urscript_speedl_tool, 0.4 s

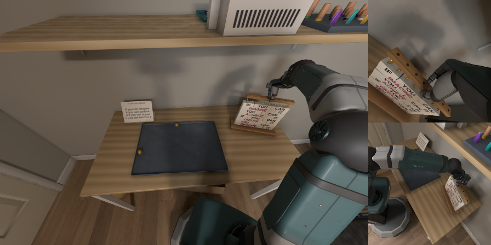R 472 414 547, 16 99 -1, 22 -2 98, 9, tips 15 30 124, 15 62 125, 7 45 62. Base. Head 26 49. Camera 1437, 0 75 66, 100 0 0

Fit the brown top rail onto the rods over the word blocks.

speedl(in_tool([0.004, -0.001, 0.022, 0.00, 0.00, 0.00]), a=5)
rq_move(255)
set_thumb([0.000, 0.000, 0.000])
set_index([0.000, 0.000, 0.000])
set_middle([0.000, 0.000, 0.000])
set_base([0.000, 0.000, 0.000])
set_head([0.00, 0.00])
